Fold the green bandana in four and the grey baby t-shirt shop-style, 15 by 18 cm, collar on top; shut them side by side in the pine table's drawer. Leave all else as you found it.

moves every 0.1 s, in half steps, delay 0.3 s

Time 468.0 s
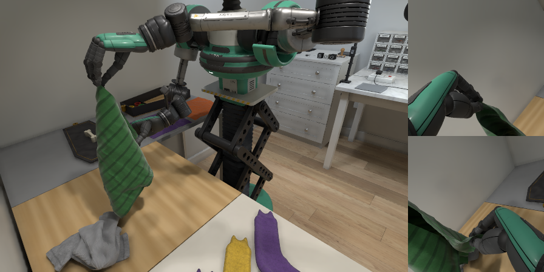C530 R438596400476539411404502527000t514540625i520551626m504550626r487547621l472549610e461598516 L437538380447583482579556526000t514461626i520449626m505450625r487453622l472451609e565513376

R482472516520482514500 L514514497501502496500e511494503
R482472513520482514500 L513512499501502496500
R482472513518482515500 L513512499500504497500
R480470514518482515500 L513514499501504496500
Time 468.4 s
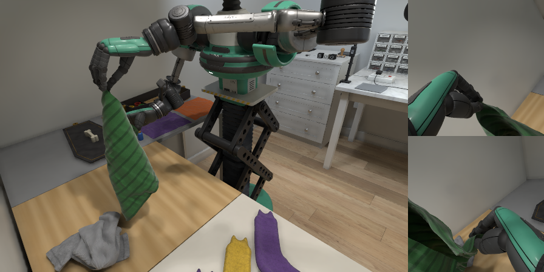C530 R434591403483548414402489514000t513541625i520551626m504550626r487547621l472549610e453595520 L440541379449585485581553525000t514461626i520449626m505450625r487453622l472451609e568513376

R482472516520482517500 L513514496501504496500
R482470516518482515500 L513512499501502496500
R483472514518482515500 L514512497501502496500
R482470513518482515500 L513512499500502494500
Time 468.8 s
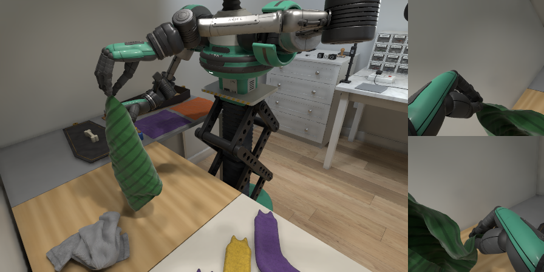C530 R431586406488558419403478499000t513541625i520551626m504550626r487547621l472549610e445591524 L443544379451586486583551523000t514461626i520449626m505450625r487453622l472451609e570513376

R482472513520482514500e456464513 L511512497501504496500
R482472513520482514500e458462514 L511512497500504497500
R482472513518482515500e462462513 L513512496500504497500
R483472514518482515500 L514512497501504496500
